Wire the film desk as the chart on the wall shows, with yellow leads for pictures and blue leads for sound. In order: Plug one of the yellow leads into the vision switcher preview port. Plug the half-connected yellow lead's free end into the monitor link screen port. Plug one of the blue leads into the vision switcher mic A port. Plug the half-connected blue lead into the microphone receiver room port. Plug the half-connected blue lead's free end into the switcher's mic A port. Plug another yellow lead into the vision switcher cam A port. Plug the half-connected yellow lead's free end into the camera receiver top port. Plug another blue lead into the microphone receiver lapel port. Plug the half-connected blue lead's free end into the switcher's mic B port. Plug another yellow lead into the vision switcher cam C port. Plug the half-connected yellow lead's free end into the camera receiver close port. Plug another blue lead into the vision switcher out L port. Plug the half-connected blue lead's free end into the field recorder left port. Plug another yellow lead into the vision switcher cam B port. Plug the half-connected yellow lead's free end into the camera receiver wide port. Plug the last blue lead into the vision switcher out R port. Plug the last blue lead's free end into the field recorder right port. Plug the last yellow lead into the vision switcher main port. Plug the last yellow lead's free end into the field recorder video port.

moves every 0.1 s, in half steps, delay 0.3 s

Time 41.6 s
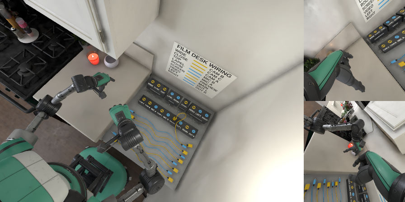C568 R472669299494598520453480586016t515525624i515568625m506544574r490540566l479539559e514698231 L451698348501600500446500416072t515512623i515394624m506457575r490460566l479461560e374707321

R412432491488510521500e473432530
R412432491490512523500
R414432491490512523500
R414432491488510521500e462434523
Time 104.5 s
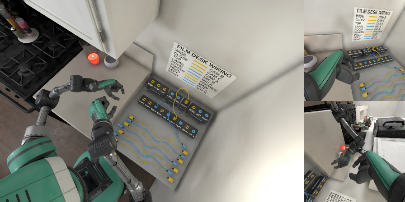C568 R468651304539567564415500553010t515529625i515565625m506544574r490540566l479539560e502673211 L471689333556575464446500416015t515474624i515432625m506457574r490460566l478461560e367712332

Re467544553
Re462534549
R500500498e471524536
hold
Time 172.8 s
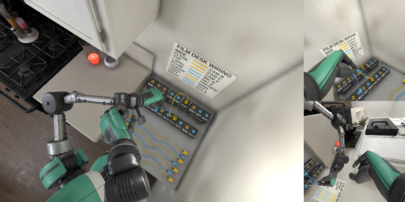C568 R490610284539567564415499552010t515529625i515565625m506544574r490540566l479539560e509643198 L524666312547588494427534441000t509458625i517454624m506455563r490457556l478458551e406668313

hold
hold
hold
hold
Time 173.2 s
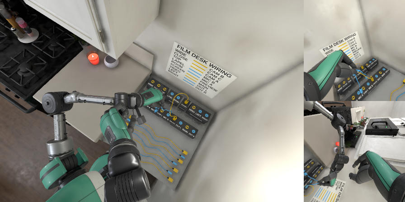C568 R490610284539567564415499552010t515529625i515565625m506544574r490540566l479539560e509643198 L524666312547588494427534441000t509458625i517454624m506455563r490457556l478458551e406668313

hold
hold
L508500503
L520500506500500498500
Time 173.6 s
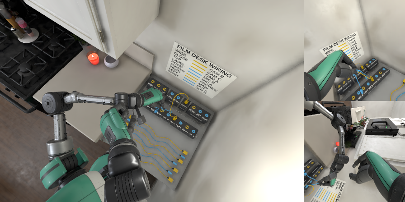C568 R490610284539567564415499552010t515529625i515565625m506544574r490540566l479539560e509643198 L524666312547588494427534441000t509458625i517454624m506455563r490457556l478458551e406668313

L532500507500502496500e518494498
L539500509502502494500e522492496
L543500510502500494500
L546502508502500494500
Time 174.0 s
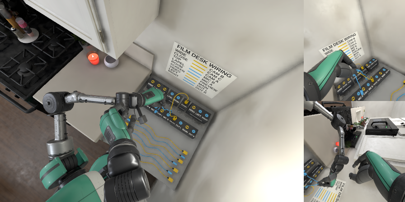C568 R489610284539567564415499552010t515529625i515565625m506544574r490540566l479539560e509643198 L525666312547588494427535441000t509458625i517454624m506455563r490457556l478458551e407668313

L548502504502500494500
L546500500503500492500
L544498498503500492500
L543500496501502494500
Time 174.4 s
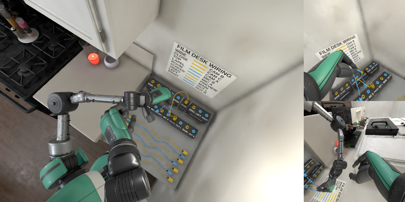C568 R490610284539567564415499552010t515529625i515565625m506544574r490540566l479539560e509643198 L534667314550586495428538442000t509458625i518454624m506455563r490457556l478458551e414667312

L543498492501502494500
L543498490501502494500
L543496486499502492500e531492489
L543496486499502492500
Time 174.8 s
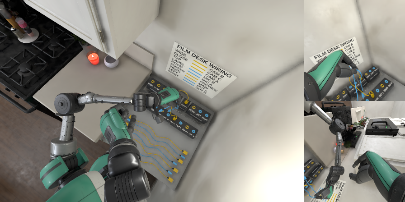C568 R490610284539567564415499552010t515529625i515565625m506544574r490540566l479539560e509643198 L544667314554584495429542443000t509458625i518454624m506455563r490457556l478458551e421667311

L542494483499502494500
L540496481499502494500
L532496483
L521496488500500496500
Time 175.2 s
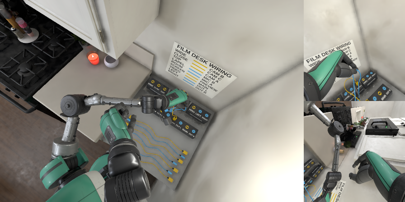C568 R490610284539567564415499552010t515529625i515565625m506544574r490540566l479539560e509643198 L554666312558582494430545444000t509458625i518454624m506455563r490457556l478458551e428666309

L510496495500500496500
hold
hold
hold
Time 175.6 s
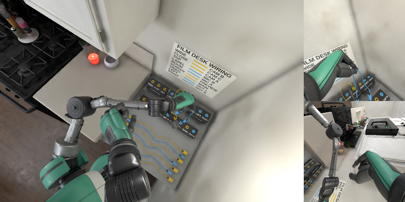C568 R490610284539567564415499552010t515529625i515565625m506544574r490540566l479539560e509643198 L561665309560580493431546444000t509458625i518454624m506455563r490457556l478458551e434666307

hold
hold
hold
hold
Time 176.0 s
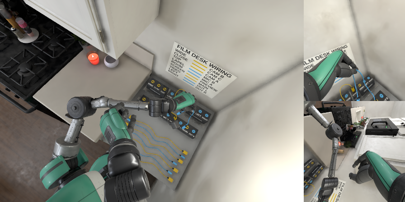C568 R490610284539567564415499552010t515529625i515565625m506544574r490540566l479539560e509643198 L561665309561579493432547444000t509458625i518454624m506455563r490457556l478458551e434666307

hold
L500498498
hold
hold
